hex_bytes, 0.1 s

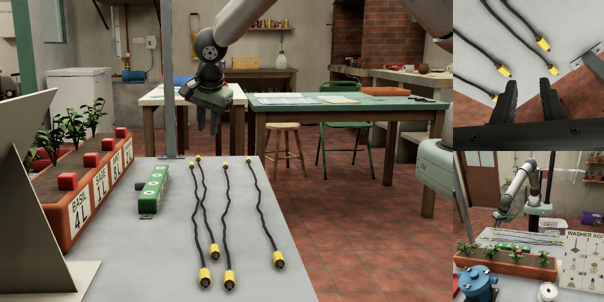R -49 198 1055, -6 91 42, -86 -26 44, 26. Base. Camera 316, 0 24 97, 100 1 0

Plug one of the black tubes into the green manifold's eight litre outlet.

85C83F85B80173E6DCC2F800800800
